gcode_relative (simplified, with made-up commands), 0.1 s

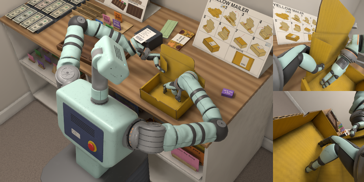R 498 -7 813, 10 2 -99, 2 100 2, 80, tips 13 -7 104, 17 85 105, 4 86 105. L 537 60 919, -30 -80 -52, -94 34 2, 16, tips 12 -28 102, 18 -56 104, 4 -58 104. Base. Camera -508 -832 2230, 47 50 -72, 67 -74 -8

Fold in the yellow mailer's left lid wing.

T1 G91 G1 X0.0 Y0.0 Z0.0 A0.0 B0.0 C0.0 S77.9
T2 G91 G1 X1.0 Y-0.3 Z-0.1 A0.0 B0.0 C0.0 S4.6
T2 M100 (thumb) -0.1 -1.4 -0.3
T2 M100 (index) 0.0 1.1 -0.2
T2 M100 (middle) 0.0 1.2 -0.5
